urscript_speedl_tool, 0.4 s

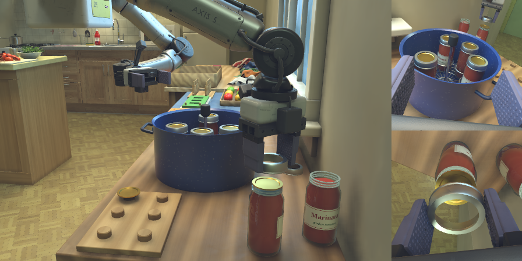R 122 208 545, 0 100 0, 88 0 47, 57. L -125 148 1066, 67 0 -74, -74 0 -67, 86. Base. Camera 378, 0 28 96, 100 0 0

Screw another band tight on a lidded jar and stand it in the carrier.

speedl(in_tool([0.003, -0.002, 0.035, 0.00, 0.00, 0.00]), a=5) # right
rq_move(127) # right
speedl(in_tool([0.000, 0.000, 0.000, 0.00, 0.00, 0.00]), a=5) # left
rq_move(22) # left
set_base([0.000, 0.000, 0.000])
